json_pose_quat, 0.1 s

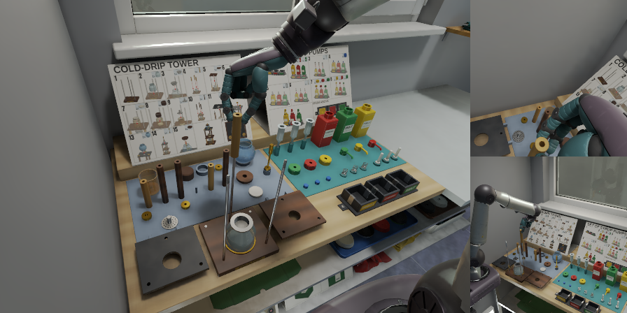R 477 29 1139, -22 24 -94, 70 72 2, 8, tips 16 34 124, 24 60 125, 6 54 125, -10 40 64, -21 38 55. Base. Camera 93 226 1383, 69 -36 -63, -41 -91 6
{"arm": {"position": [0.477, 0.029, 1.139], "rotation": [0.151, -0.370, -0.914, -0.070], "gripper": 0.008, "thumb": [0.016, 0.034, 0.124], "index": [0.024, 0.060, 0.125], "middle": [0.006, 0.054, 0.125], "ring": [-0.010, 0.040, 0.064], "little": [-0.021, 0.038, 0.055]}, "base": [0.000, 0.000, 0.000]}

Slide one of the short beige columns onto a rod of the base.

{"arm": {"position": [0.477, 0.028, 1.090], "rotation": [0.226, -0.362, -0.899, -0.100], "gripper": 0.000, "thumb": [0.017, 0.040, 0.122], "index": [0.023, 0.055, 0.124], "middle": [0.006, 0.053, 0.125]}}
